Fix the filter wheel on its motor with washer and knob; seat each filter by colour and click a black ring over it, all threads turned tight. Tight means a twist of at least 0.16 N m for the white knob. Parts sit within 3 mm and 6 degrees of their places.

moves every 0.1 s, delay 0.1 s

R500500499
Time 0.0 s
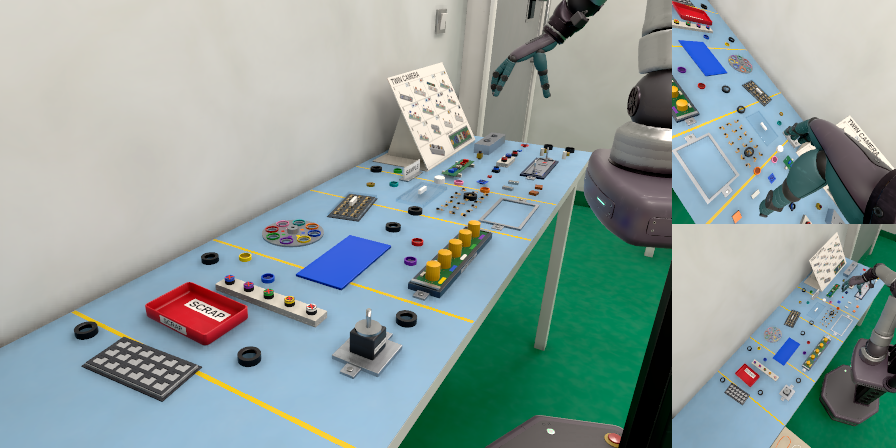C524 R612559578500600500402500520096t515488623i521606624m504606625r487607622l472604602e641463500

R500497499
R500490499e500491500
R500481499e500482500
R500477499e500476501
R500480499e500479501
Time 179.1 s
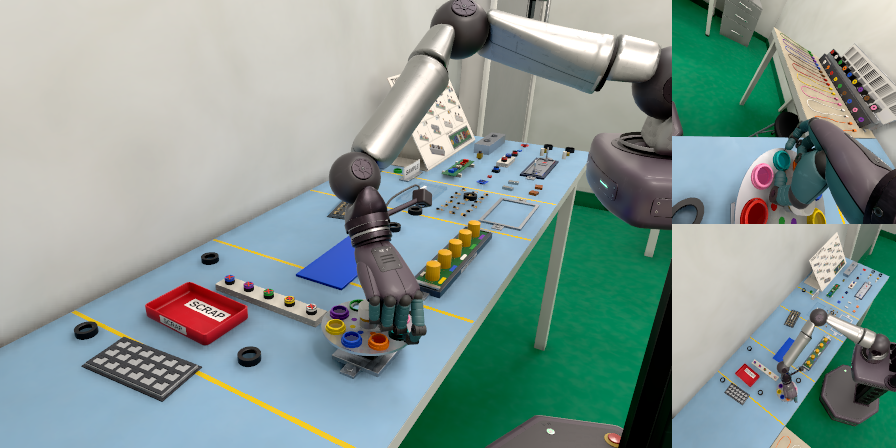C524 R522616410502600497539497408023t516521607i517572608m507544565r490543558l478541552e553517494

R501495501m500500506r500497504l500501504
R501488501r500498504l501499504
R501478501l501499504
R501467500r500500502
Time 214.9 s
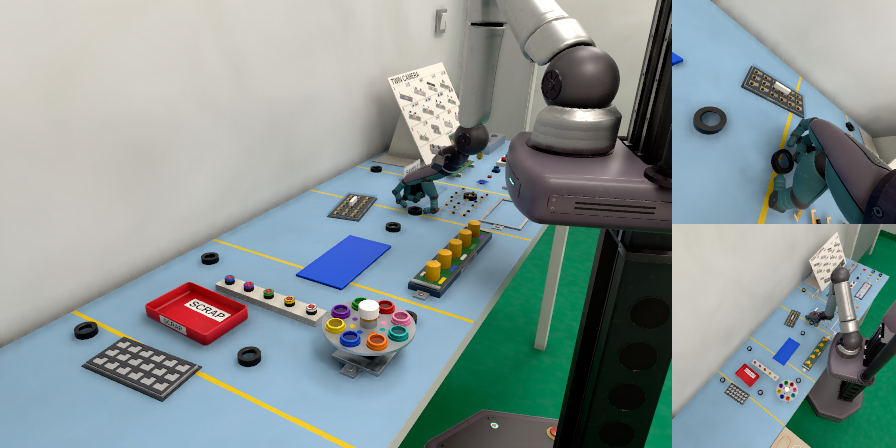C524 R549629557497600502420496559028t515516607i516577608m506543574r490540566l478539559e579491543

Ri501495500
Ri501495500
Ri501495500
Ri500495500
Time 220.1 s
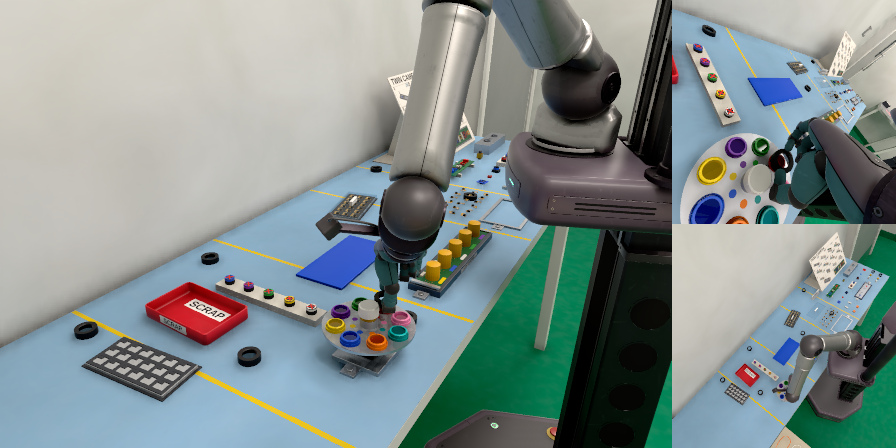C524 R519611427500600504501496600018t517523607i517568608m506545563r490542556l478541551e542483433

hold
hold
R502499501499500504500
R503500502498500507500t500518492i503483492r500500501l501500501
R503503502t501527486i505475485m500500501
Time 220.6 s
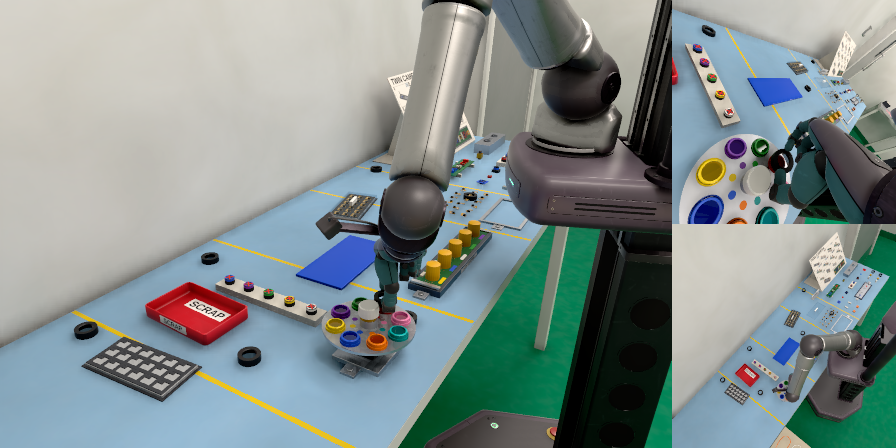C524 R519611427499600503501497600018t517523607i517568608m506545563r490542556l478541551e542483433

R502506502499500504500t502530484i506472482r500501500
R501508501m501500500l500500499
R501508501i506471481m500500499
R501510500t503530483
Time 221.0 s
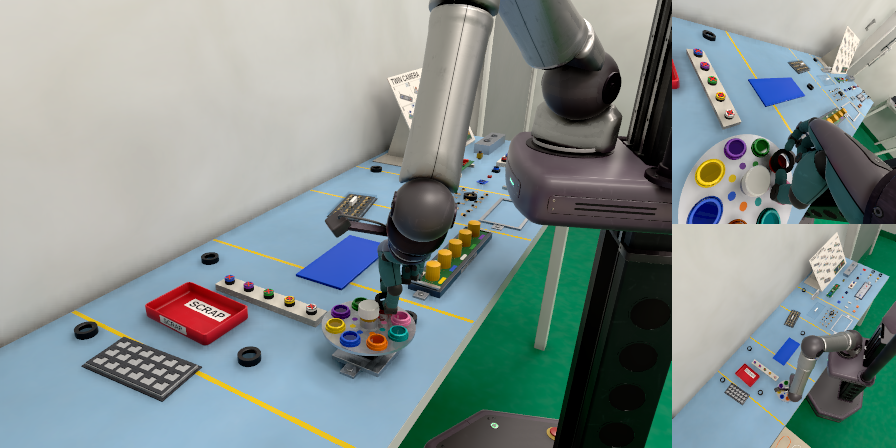C524 R519613428494600502501498600018t516524607i517569608m506545564r490543557l478541552e543483432

R501512501r500500499e497510491
R501515501
R502517502
R502517502t504529486
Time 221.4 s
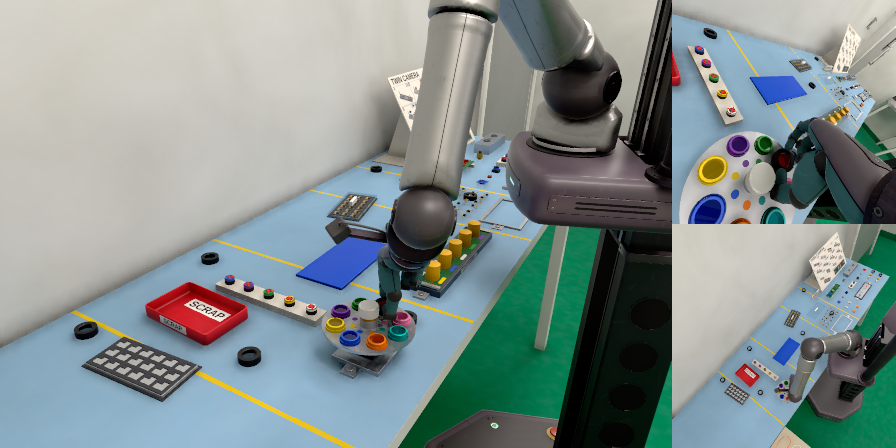C524 R519615427493600502501498600018t516525606i517570608m506545563r490543556l478541551e542484430

R502514503
R501507504500498499500i506469485
R500500505500495499500
R500496505
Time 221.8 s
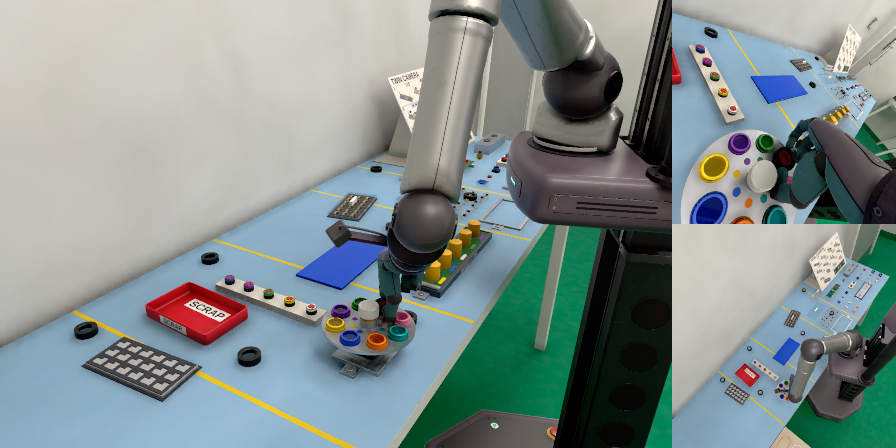C524 R519616427493600502501498600018t516525604i518571606m506545563r490543556l478541551e542485429

R500494505
R500494504
Rt504530484i507471482
R501497502
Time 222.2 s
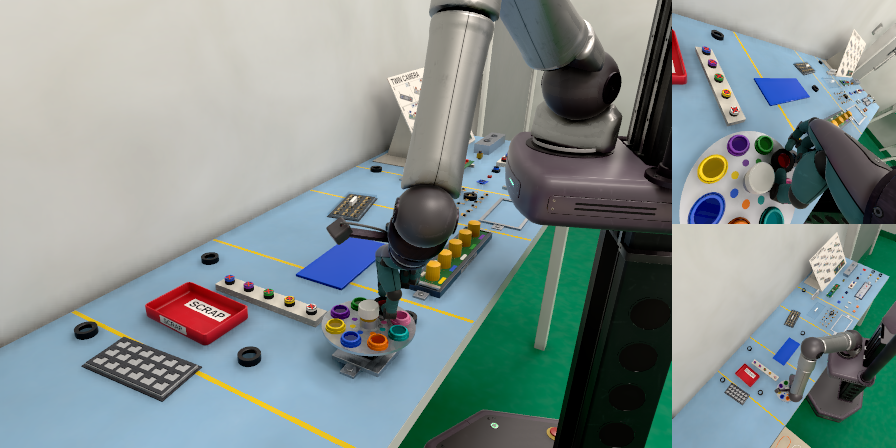C524 R518614428494600502497498600018t517524607i517569608m506545563r490543556l478541551e543484431

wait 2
Rt501517493i503484492
Rt499500500i500499500
Rt500498500i500502500
Rt499496500i499505500
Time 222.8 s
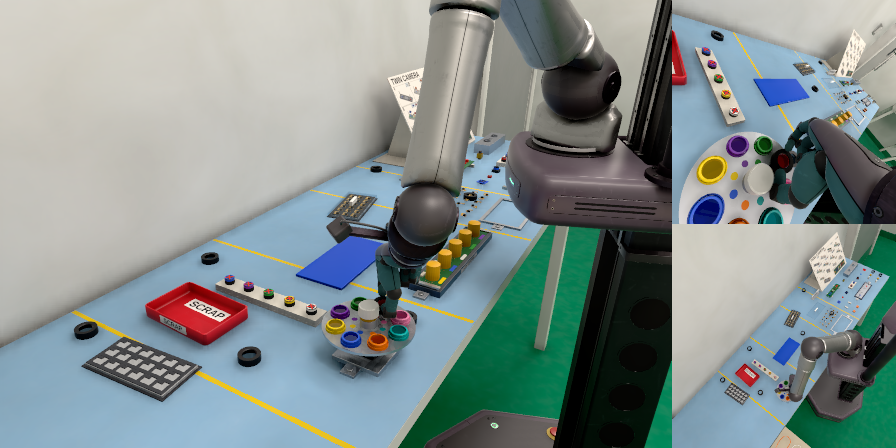C524 R518614428494600502497498600018t517523608i517568609m506545563r490543556l478541551e543483431

Rt498492500i499511499m500499503r500499502l500499501
Rt499494499i499508499m500499506r500497503l501498505
Rt500497499i500504499m500498507r500498506l500499504
Rm500499507r500499504
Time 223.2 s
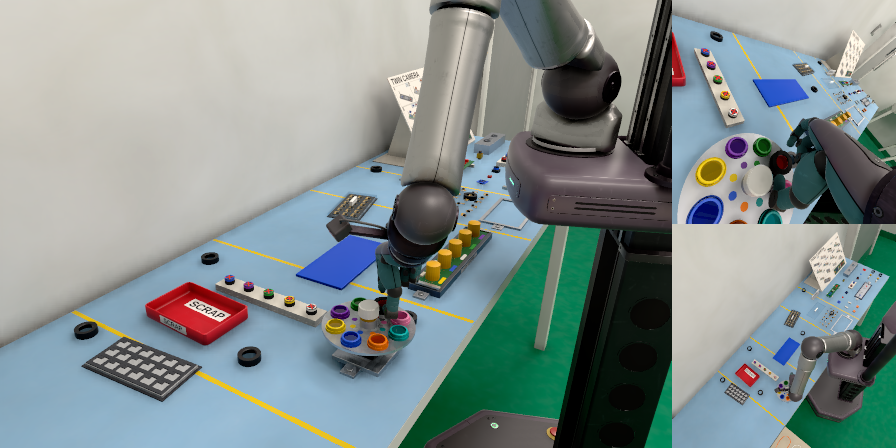C524 R518614428494600502497498600029t515516607i516577608m506544567r490541558l478540553e543483431

R501497501m500500505l501499504
R501492501r500500502l501499504
R501485501r500500502l501499504
R501478500m500500501r500500502
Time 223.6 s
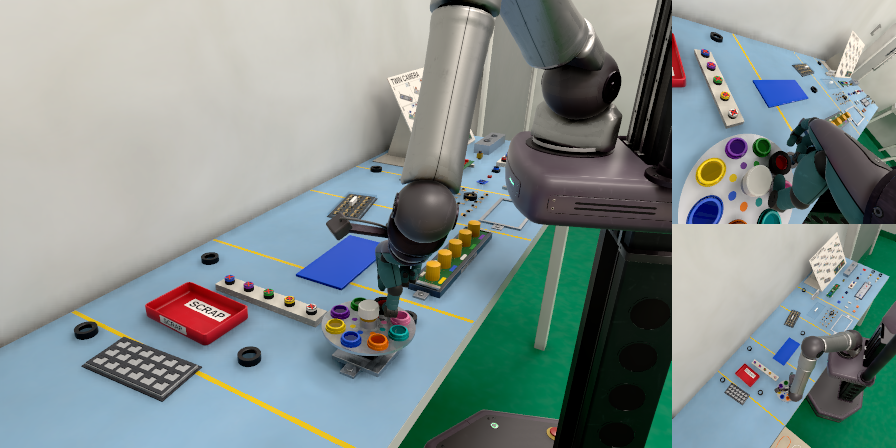C524 R518613428494600502497498600029t516517607i516577608m506544573r490540563l479539558e543483431

R496471505r500500502
R486463512500499500500r500500502e513476520
R470464525r500500502
R453472538500498499500
